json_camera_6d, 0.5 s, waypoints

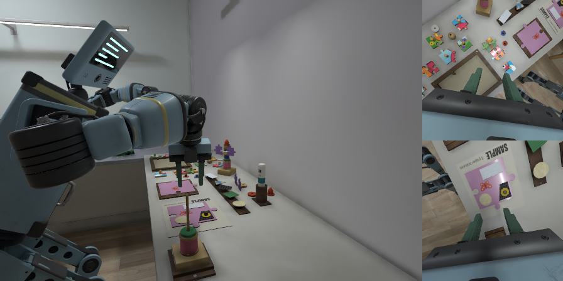R -59 116 661, -1 94 33, 99 -5 16, 48. L -243 -66 1225, 40 91 -9, -55 16 -82, 46. Base. Camera 359, -2 -99 -17
{"right": {"position": [-0.059, 0.116, 0.661], "rotation": [-0.164, -0.326, 0.931, 0.986, -0.045, 0.157], "gripper": 0.048}, "left": {"position": [-0.243, -0.066, 1.225], "rotation": [0.735, -0.380, -0.561, -0.546, 0.159, -0.823], "gripper": 0.046}, "base": [0.000, 0.000, 0.000]}

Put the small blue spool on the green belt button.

{"right": {"position": [-0.059, 0.121, 0.675], "rotation": [-0.085, -0.406, 0.910, 0.996, -0.034, 0.078], "gripper": 0.056}, "left": {"position": [-0.243, -0.066, 1.225], "rotation": [0.735, -0.381, -0.561, -0.546, 0.159, -0.823], "gripper": 0.046}, "base": [0.000, 0.000, 0.000]}
